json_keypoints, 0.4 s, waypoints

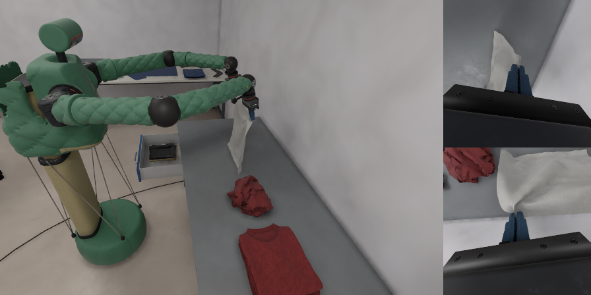R 1011 -231 1225, 27 -1 -96, -15 99 -5, 2. L 1012 110 1226, 26 0 -97, 97 0 26, 2. Base. Camera 569 -1282 1814, 21 79 -58, 98 -21 5
{"right": {"points": [979.4, -230.0, 1340.3, 1013.1, -241.7, 1225.1, 1009.7, -219.8, 1224.1]}, "left": {"points": [980.3, 110.2, 1341.4, 1022.1, 110.3, 1228.4, 1001.1, 110.4, 1222.8]}, "base": [0.0, 0.0, 0.000]}

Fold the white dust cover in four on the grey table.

{"right": {"points": [1002.8, -229.6, 1359.3, 1041.1, -240.8, 1245.5, 1035.7, -218.1, 1243.9]}, "left": {"points": [1003.5, 111.0, 1360.5, 1048.6, 111.7, 1248.9, 1029.5, 111.6, 1242.9]}}
